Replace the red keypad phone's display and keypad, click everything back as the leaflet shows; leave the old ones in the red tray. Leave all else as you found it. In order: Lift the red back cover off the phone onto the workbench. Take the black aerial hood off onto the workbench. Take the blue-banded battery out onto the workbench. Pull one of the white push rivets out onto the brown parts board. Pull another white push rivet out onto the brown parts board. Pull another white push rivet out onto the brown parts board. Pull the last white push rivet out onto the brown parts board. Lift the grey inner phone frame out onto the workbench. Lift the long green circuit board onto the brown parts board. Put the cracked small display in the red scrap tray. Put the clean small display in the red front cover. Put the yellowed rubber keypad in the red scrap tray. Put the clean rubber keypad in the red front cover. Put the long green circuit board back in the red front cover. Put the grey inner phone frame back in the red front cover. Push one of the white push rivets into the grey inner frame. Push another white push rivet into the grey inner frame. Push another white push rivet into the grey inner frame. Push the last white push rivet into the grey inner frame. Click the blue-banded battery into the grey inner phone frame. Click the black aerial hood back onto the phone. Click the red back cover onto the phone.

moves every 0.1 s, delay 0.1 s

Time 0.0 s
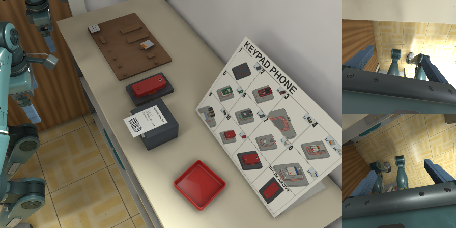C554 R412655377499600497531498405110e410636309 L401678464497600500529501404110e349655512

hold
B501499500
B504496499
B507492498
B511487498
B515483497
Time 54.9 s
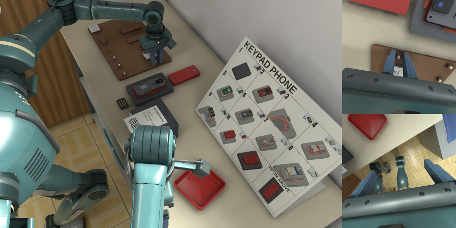C554 R494655312499600497522498402110e486636245 L490705462499600503412501453018e414651470

L500490500500499500500
L499480498500496500537
L498477491500484500500
L497479483500470500500
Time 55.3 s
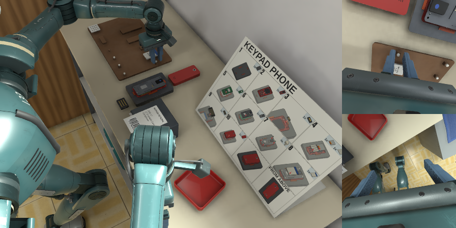C554 R494655312499600497522498402110e486636245 L490700461499600503414501448027e414649470

L496485476500461500500
L495491472500457501500
L494496470499456501500e501498500
L494499469499456500500
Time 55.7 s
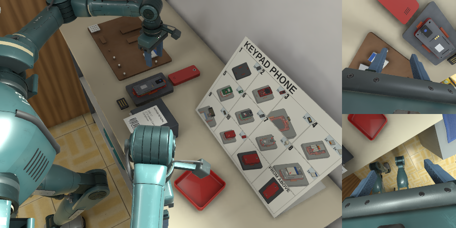C554 R494655312499600497522498402110e486636245 L490694450497600502464500407055e415648470

L494500470500456500500
L495501469500456500500
L495503470500458500500
L495505472499463500500
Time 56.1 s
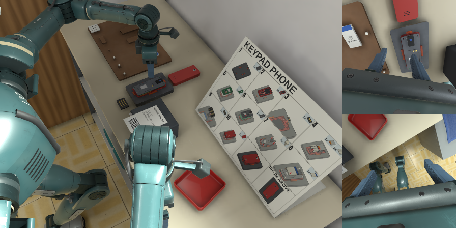C554 R494654312499600497522498402110e486636245 L488695439497600500526501404055e417649469

L496509481499476500500
L498512490500490500500
L500509496
L500504498
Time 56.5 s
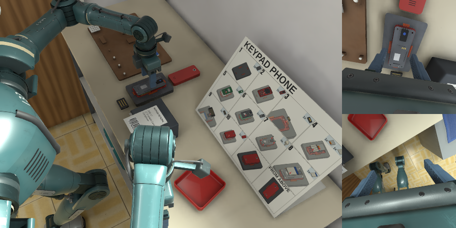C554 R494655312499600497522498402110e486636245 L487698434497600499547501412055e418651469

hold
hold
L500504500
L500508500499500500500
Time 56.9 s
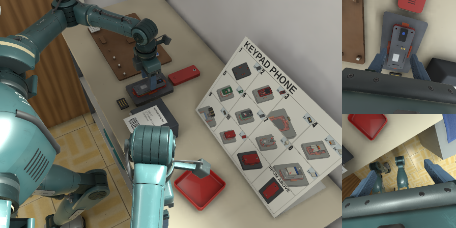C554 R494655312499600497522498402110e486636245 L487699434497600499547501412055e418652469

L500510501
L500508501
L500506500
L500504500
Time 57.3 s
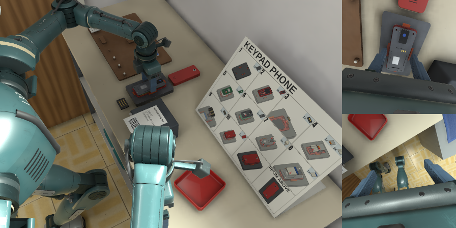C554 R494655312499600497522498402110e486636245 L487703434497600498547500412055e417653469

hold
hold
L500500499500500500477
hold
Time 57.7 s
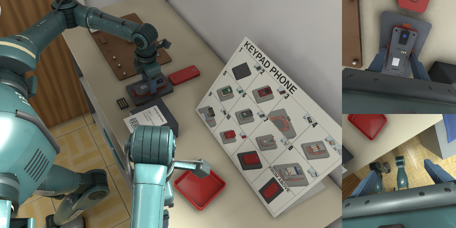C554 R494655312499600497522498402110e486636245 L487703434497600498547500412050e417653469

L500500500
hold
hold
L500499500
L500497500
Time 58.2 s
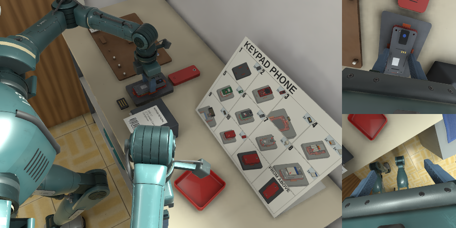C554 R494655312499600497522498402110e486636245 L487703434497600498547500412045e417653469

L500494500
L500491500
L500490500
L499491500e501495500
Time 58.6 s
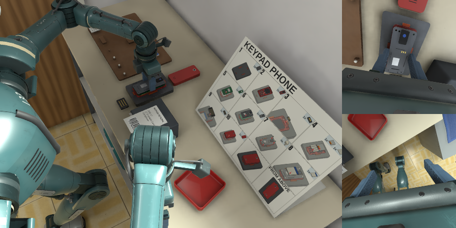C554 R494655312499600497522498402110e486636245 L487700434497600498547500412045e417652469

L500495500e501495500
hold
L500500500
hold
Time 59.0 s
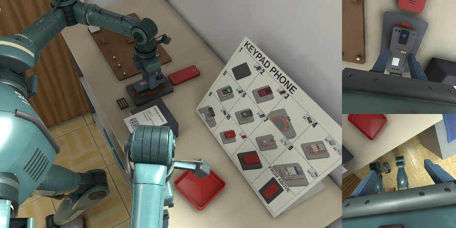C554 R494655312499600497522498402110e486636245 L487698434497600498547500412045e417651469

hold
hold
L500492503
L499485508
L495485520
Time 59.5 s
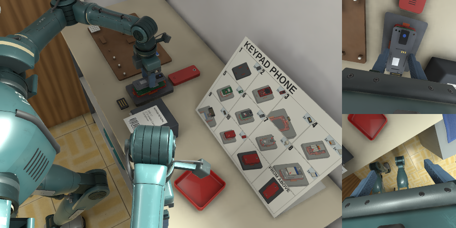C554 R494655312499600497522498402110e486636245 L487695435497600498547500412045e417650469

L491490532
L488495542
L486499549
L485500551
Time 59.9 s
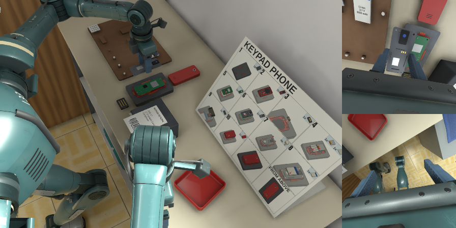C554 R494655312499600497522498402110e486636245 L482693452497600498547500412045e406647472

L485499551
L486499551
L486500551
L487500551
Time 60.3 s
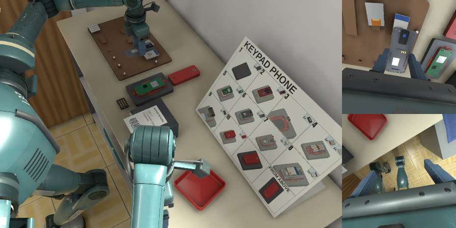C554 R494655312499600497522498402110e486636245 L476692474497600498547500412045e398646473

L487500551
L487501551
L486502551
L486502551
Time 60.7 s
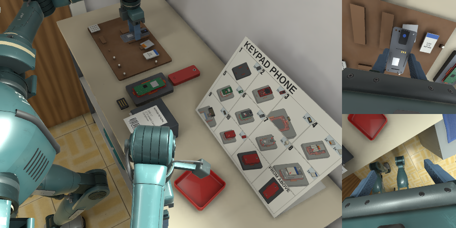C554 R494655312499600497522498402110e486636245 L469693499497600498547499412045e396645473

L486503549
L489508542
L492513534e510500500
L495520523
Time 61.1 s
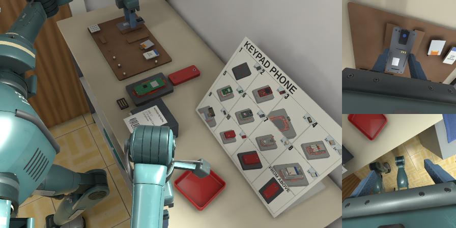C554 R494655312499600497522498402110e486636245 L464697516497600498547500412045e399646472

L497523514501500500500
L499523506
L500517502
L500509500
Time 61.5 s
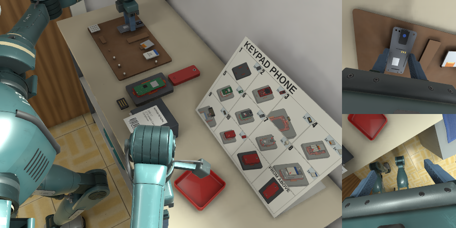C554 R494654312499600497522498402110e486636245 L464705518497600499547500412045e401648472

hold
hold
L500502500500500500514
L500502500500500500509
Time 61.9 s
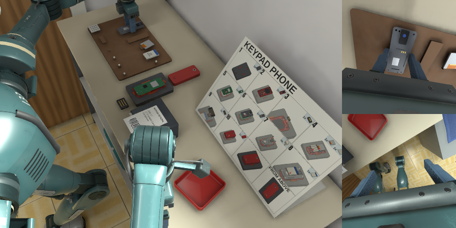C554 R494655312499600497522498402110e486636245 L464706518497600498547500412053e401648472

hold
L501499499
L501498499
L500490500
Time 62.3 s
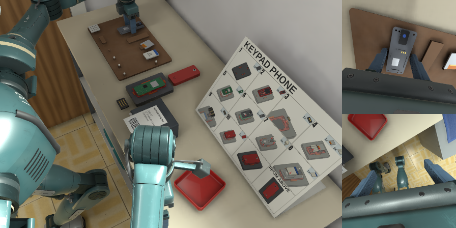C554 R494655312499600497522498402110e486636245 L464705518497600498547500412054e401648472

L500480498
L502475492
L504476485500500500497
L507481475500500500507
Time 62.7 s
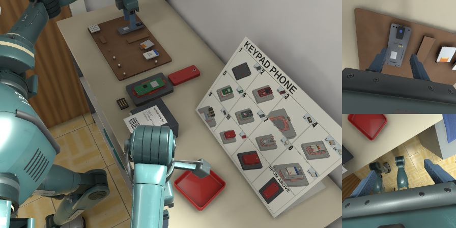C554 R494655312499600497522498402110e486636245 L465695513497600499547500412051e399646472

L510487466
L512494457
L512498451
L513499448
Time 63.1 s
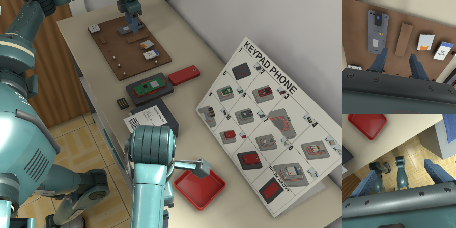C554 R494655312499600497522498402110e486636245 L470693497497600499547501412051e395645473

L515499449
L515499449
L514499448
L513500447e513499500
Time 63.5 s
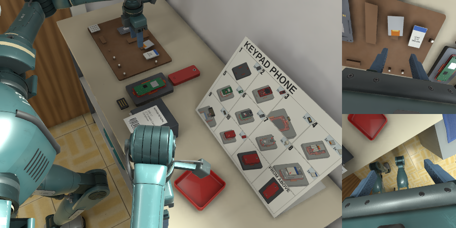C554 R494655312499600497522498402110e486636245 L477692472497600499547501412051e398646473

L514500447
L515500449
L514501450
L514501450
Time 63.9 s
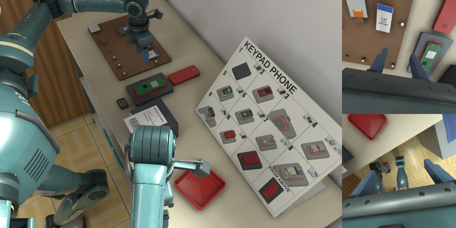C554 R494655312499600497522497402110e486636245 L483692450497600499547501412051e406647472

L513502451
L511508459
L508514469
L504517482
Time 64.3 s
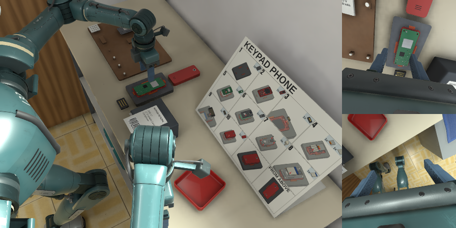C554 R494655312499600497522498402110e486636245 L487697434497600499547501412051e417650469

L501517492
L500511498
hold
hold
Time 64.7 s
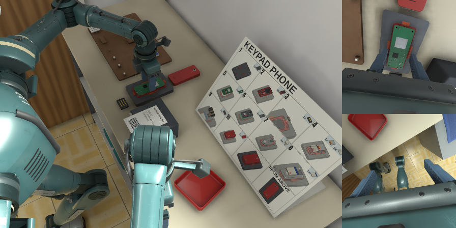C554 R494655312499600497522498402110e486636245 L487700433497600499547500412051e417652469

hold
L501503501
L502507501
L502509502
L501507502
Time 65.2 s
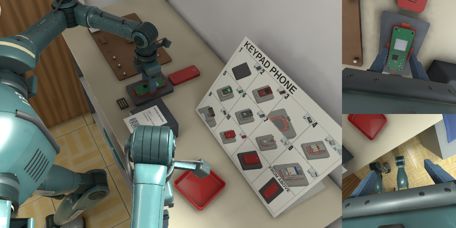C554 R494655312499600497522498402110e486636245 L488703434497600499547500412051e418652468

L501506501
L501504500
L500502500
hold
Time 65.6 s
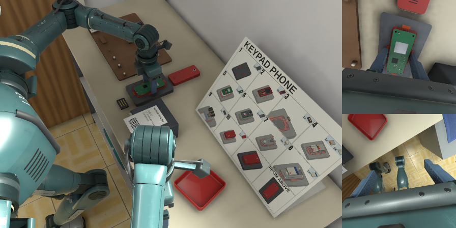C554 R494655312499600497522498402110e486636245 L488704434497600499547500412051e418653468

L500500500501500500479
L500500500
L500500500500500500500
hold
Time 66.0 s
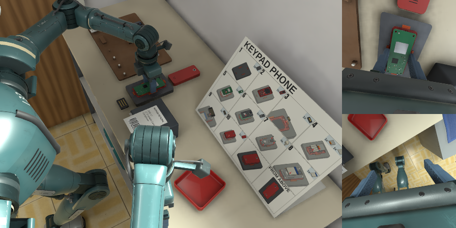C554 R494655312499600497522498402110e486636245 L488704434497600499547501412043e418653468

hold
L500499500
L500497500
L501493500
L501491500
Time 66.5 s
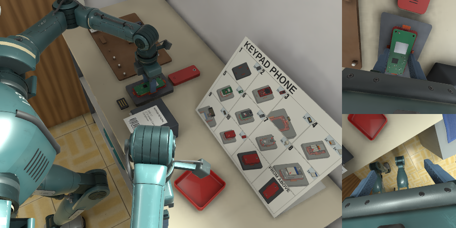C554 R494655312499600497522498402110e486636245 L488704434497600499547501412043e418653468

L500491500
L500492500
L500495500
hold
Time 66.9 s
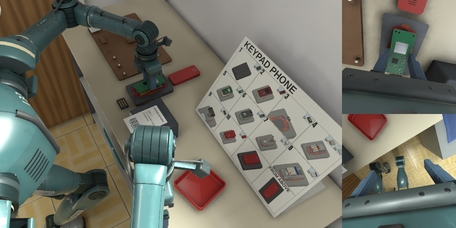C554 R494655312499600497522498402110e486636245 L488700434497600499547501412043e418652468

hold
L499492503
L498484508
L496483521
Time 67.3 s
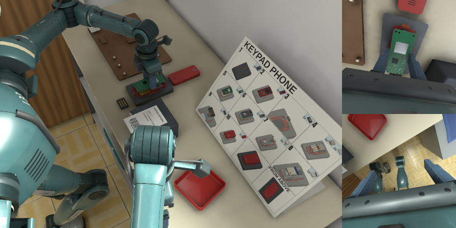C554 R494655312499600497522498402110e486636245 L488698435497600499547501412043e417651469

L493487534e482489506
L490493546
L488498551
L488500554
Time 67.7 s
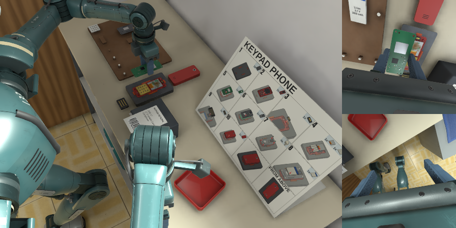C554 R494655312499600497522498402110e486636245 L484693453497600499547500412043e408647471

L488499555
L488499555
L488500554
L488500555
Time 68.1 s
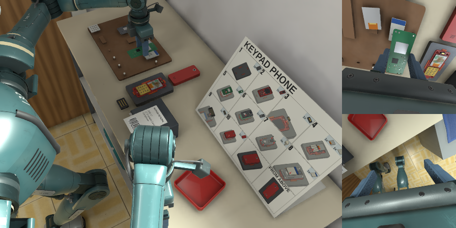C554 R494655312499600497522498402110e486636245 L478693477497600498547500412043e400646472

L488501555
L490506549
L492513541
L495522529
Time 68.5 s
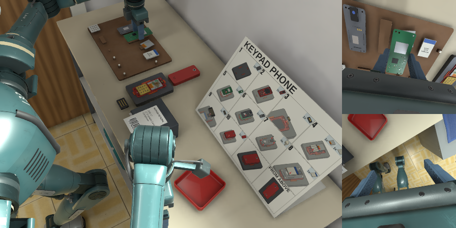C554 R494655312499600497522498402110e486636245 L474695498497600498547500412043e400646472

L497527519
L499525509
L500519503
L500510500
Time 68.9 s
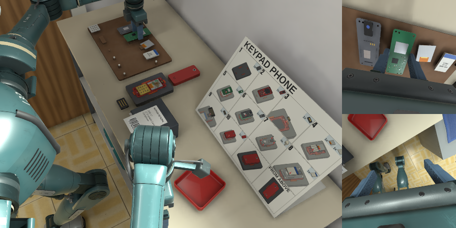C554 R494655312499600497522498402110e486636245 L473705503497600499547501412043e401649472

L500503500
hold
hold
L500502500500500500515
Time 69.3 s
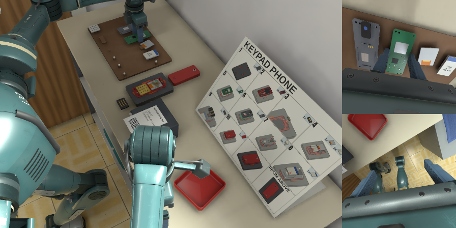C554 R494655312499600497522498402110e486636245 L473706503497600499547501412043e401649472

L500502500500500500508
hold
hold
L500494499
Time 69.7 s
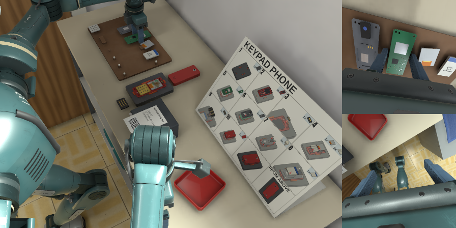C554 R494655312499600497522498402110e486636245 L473706503497600499547501412051e401649472

L500484498e499493501
L502475494
L504473487
L506478478500500500495
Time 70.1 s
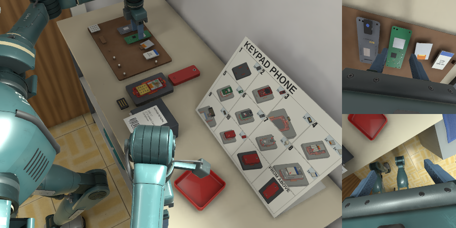C554 R494654312499600497522498402110e486636245 L474698500497600499547501412051e400646472

L509484467
L512490458
L514496451
L515499447
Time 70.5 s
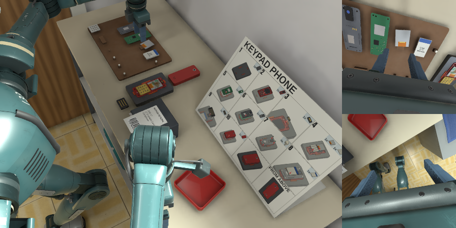C554 R494655312499600497522498402110e486636245 L479693483497600499547501412046e401646472

L516499447
L516499448e517500498
L516500448
L516500448
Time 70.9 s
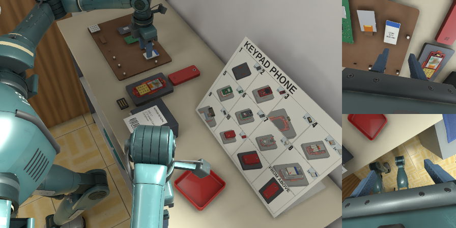C554 R494655312499600497522498402110e486636245 L485692461497600500547501412046e408647471

L516501448
L514504452
L512509459
L509515471
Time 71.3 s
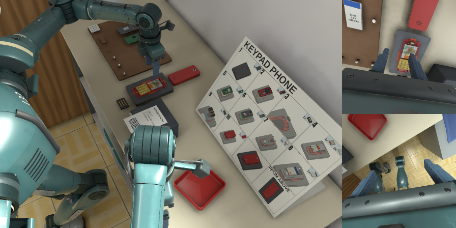C554 R494655312499600497522498402110e486636245 L492695439497600499547501412046e419650468

L505518485
L501515495
L500508500
L500502500
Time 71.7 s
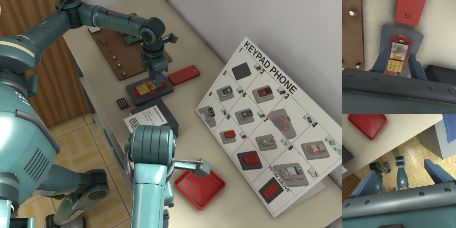C554 R494654312499600497522498402110e486636245 L493700436497600499547501412046e421652467

hold
hold
L499504500
L499508499
L499509500
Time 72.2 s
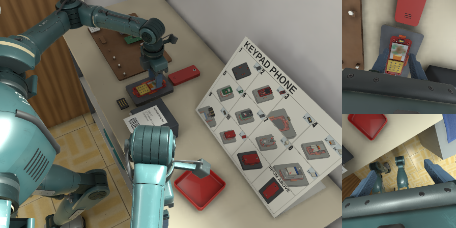C554 R494655312499600497522498402110e486636245 L493701436497600499547500412046e421653467

L500508500
L500506500
L500504500
hold
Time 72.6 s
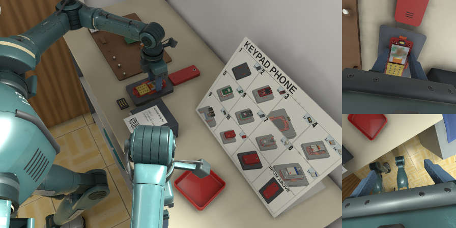C554 R494655312499600497522498402110e486636245 L492704436497600499547500412046e421654467

hold
L500501500500500500478
hold
L500501500
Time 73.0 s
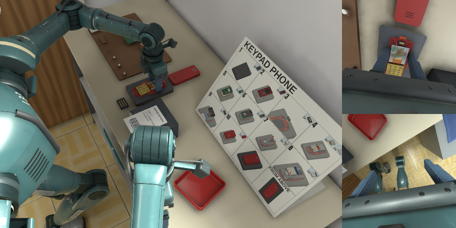C554 R494654312499600497522498402110e486636245 L492704436497600499547501412037e420653467

L500501500
hold
L500499500
L500498500
L500494499
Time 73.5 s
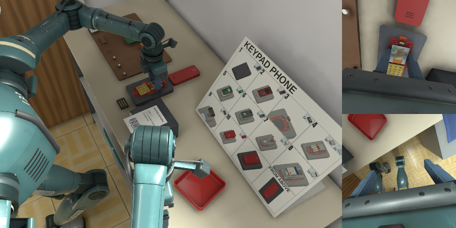C554 R494655312499600497522498402110e486636245 L492704436497600499547501412037e420653467

L500491499
L500490500
L500491500
L500494500
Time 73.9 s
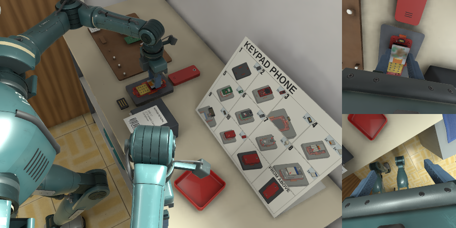C554 R494655312499600497522498402110e486636245 L492700436497600499547500412037e421652467

hold
hold
hold
L500491500
L500481499e503490500
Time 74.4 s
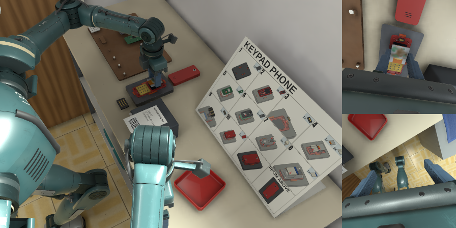C554 R494655312499600497522498402110e486636245 L492698436497600499547500412037e421652467

L501473495
L503470491500499500500
L505470487500498500500
L507472483
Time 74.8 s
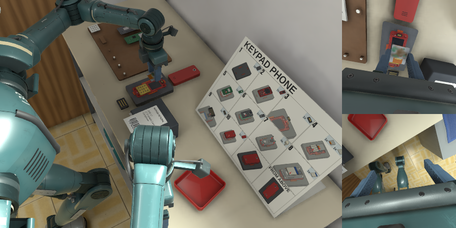C554 R494655312499600497522498402110e486636245 L493688434497600499548500412037e425647466

L509475478500498500500
L511478474500497501500e523488489
L513482470500497500500e525483487
Re499499499 L515485465500497500500e526480484
